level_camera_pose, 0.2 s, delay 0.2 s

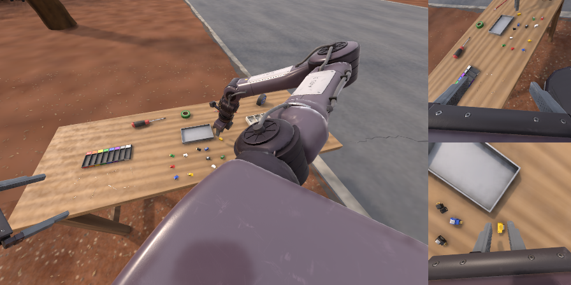R 32 587 523, -17 98 13, 60 0 80, 27. L -415 370 110, 34 66 67, 65 34 -67, 110. Camera 1446, 0 79 61, 100 0 0
R508647381483598513560500580027 L396593278534566567565534433110

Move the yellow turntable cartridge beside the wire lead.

R508654381484598513565500576027 L396593278534566567565535433110
